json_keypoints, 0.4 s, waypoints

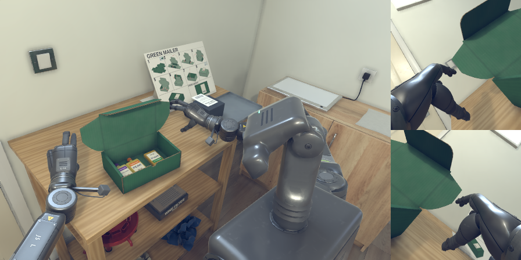R 655 -203 971, 79 29 -54, 48 25 84, 96, tips 15 -12 123, 24 106 124, 6 106 125, -10 40 66, -21 39 60. L 658 208 972, 80 -28 -52, -47 24 -85, 96, tips 15 12 123, 23 -104 125, 6 -107 125, -10 -41 66, -22 -39 59. Base. Camera -41 363 1531, 59 -58 -56, -65 -75 9
{"right": {"points": [560.1, -238.2, 1036.1, 626.7, -218.2, 922.4, 682.8, -188.8, 1019.5], "thumb": [14.7, -11.9, 122.6], "index": [23.8, 106.1, 124.2], "middle": [6.3, 106.4, 125.3], "ring": [-9.7, 40.0, 66.0], "little": [-21.1, 38.9, 59.7]}, "left": {"points": [562.1, 242.1, 1035.3, 631.3, 222.0, 923.2, 685.7, 194.0, 1021.8], "thumb": [14.8, 12.0, 122.9], "index": [23.4, -104.4, 124.8], "middle": [6.0, -106.7, 125.4], "ring": [-9.7, -40.5, 65.6], "little": [-21.6, -39.3, 59.4]}, "base": [0.0, 0.0, 0.000]}

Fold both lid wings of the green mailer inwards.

{"right": {"points": [601.7, -229.0, 1032.0, 669.7, -208.3, 919.2, 724.6, -179.4, 1017.2], "thumb": [14.8, -12.0, 122.6], "index": [23.7, 105.5, 124.3], "middle": [6.3, 106.3, 125.2], "ring": [-9.7, 40.0, 65.7], "little": [-21.3, 39.3, 59.4]}, "left": {"points": [602.5, 234.4, 1031.3, 671.8, 213.9, 919.3, 725.8, 185.6, 1018.0], "thumb": [15.1, 11.5, 123.1], "index": [23.4, -106.5, 124.1], "middle": [6.0, -106.7, 125.2], "ring": [-9.8, -40.8, 65.4], "little": [-21.4, -39.3, 59.5]}}
